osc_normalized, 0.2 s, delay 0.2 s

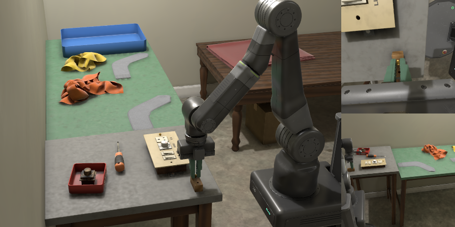R 393 -35 42, 0 0 -100, -100 -1 0, 8. Base. Camera 758 1290 960, -19 -87 -45, -98 22 -1

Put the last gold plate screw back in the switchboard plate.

[0.056, -0.090, 0.149, 0.000, 0.000, -0.013, 1.00, 0.000, 0.000, 0.000]
